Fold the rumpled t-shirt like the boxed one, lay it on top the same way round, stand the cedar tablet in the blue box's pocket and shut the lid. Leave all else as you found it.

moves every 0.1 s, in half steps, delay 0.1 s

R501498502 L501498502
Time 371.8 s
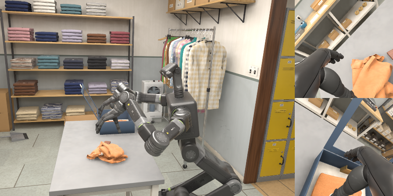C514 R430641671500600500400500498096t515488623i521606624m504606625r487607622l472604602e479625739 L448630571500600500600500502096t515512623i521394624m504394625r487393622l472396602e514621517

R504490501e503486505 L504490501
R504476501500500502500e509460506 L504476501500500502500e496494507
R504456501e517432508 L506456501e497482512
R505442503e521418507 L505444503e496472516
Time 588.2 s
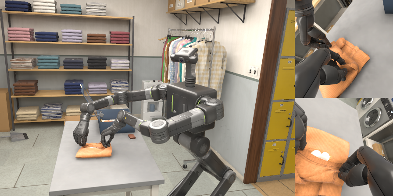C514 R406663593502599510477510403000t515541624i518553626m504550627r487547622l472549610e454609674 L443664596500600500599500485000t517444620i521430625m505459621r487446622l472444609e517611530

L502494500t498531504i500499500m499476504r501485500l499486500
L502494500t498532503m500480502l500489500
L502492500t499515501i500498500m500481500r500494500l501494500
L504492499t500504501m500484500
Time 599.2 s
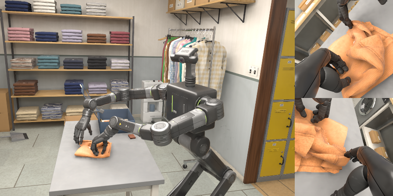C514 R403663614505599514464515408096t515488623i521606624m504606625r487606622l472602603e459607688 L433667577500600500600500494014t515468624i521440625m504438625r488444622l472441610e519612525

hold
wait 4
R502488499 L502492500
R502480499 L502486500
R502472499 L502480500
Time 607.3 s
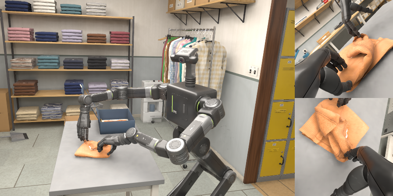C514 R404658624499592540502540409096t515488623i521606624m504606625r487607622l472603603e455602681 L441665577458590511587543477034t515477624i521429625m504429625r488429622l472427610e538627509

hold
Lt500502500
Ri501506498m500494500r500496500l500495502
Rm500489501r500489502l498492504
Rm500489501r499489502l497492504
Rm500489500r499489502l496497502
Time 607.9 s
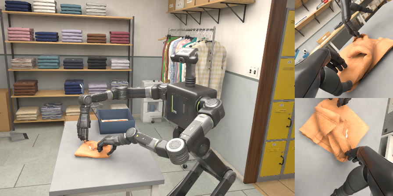C514 R404658624499591540502540409096t515488623i521610623m504601626r487602622l472596606e455602681 L441665577458590511587543477034t515477624i521429625m504429625r488429622l472427610e538627509

Rm500489500r500489501l497499501
Rm500489499r501489501l499498501
Rm500491500r501489500
Rm500491500r501490499l500501500 Lt500502501
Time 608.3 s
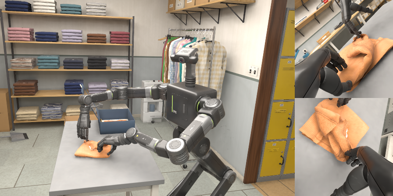C514 R404658624499591540502540409095t515488623i522610622m504586626r487587624l468592609e455602681 L441665577458590511587543477034t515477624i521429625m504429625r488429622l472427610e538627509

Rm500492500r500493499l500501500
Rm500492500r500494499
Rr500496498
Rr500497498l500499500
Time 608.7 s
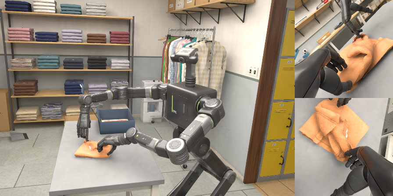C514 R404658624499591540502540409090t515488623i522610622m504576626r487577623l468592609e455602681 L441665577458590511587543477034t515477625i521429625m504429625r488429622l472427610e538627509

Rr500498499l500498501
Rl501497501
R502494500l501497501
R502490500l500499500
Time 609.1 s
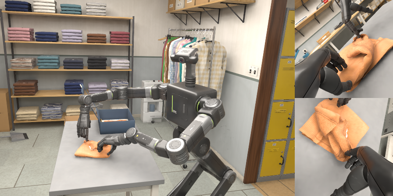C514 R404658624499591540502540409089t516488623i522610622m504573626r487573622l469589609e455602681 L441665577458590511587543477034t515477625i521429625m504429625r488429622l472427610e538627509

R502484500
R502480500l500499500
R502478500l501497500
R502478500
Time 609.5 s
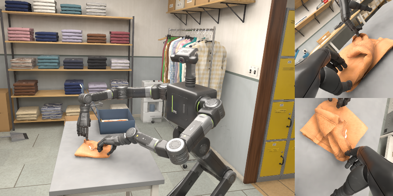C514 R404655624499591540502540409089t516488623i522610622m504573626r487573622l469588609e455601681 L441665577458590511587543477034t515477625i521429625m504429625r488429622l472427610e538627509

R502478500l501497500
R502478500l502496500 Lt500503500
R502480500l502495500
R502482500l501495500
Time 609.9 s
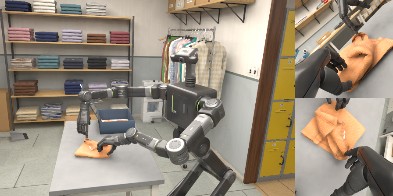C514 R404652624499591540502540409089t516488623i522610622m504573626r487573622l471583610e455600681 L441665577458590511587543477034t515477624i521429625m504429625r488429622l472427610e538627509

R502484500l501495500
Rl501496500
Rl501497500
Lt499502500
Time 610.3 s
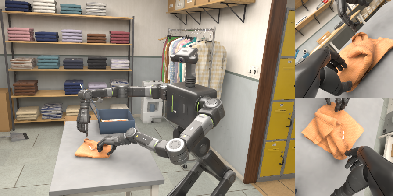C514 R404650625499591540502540409089t516488623i522610622m504573626r487573622l472576610e455599681 L441665577458590511587543477034t515478624i521429625m504429625r488429622l472427610e538627509

hold
Rt499507501i499493502m500498499r500499500l500499500 L502498499
R503490495t499513502i499488503l500498500 L502492499t500502500
R503482488498502500500t500515501i500486502m500498500r500499500 L502482499
R504474483496502499500t500512500i500491499 L502476499
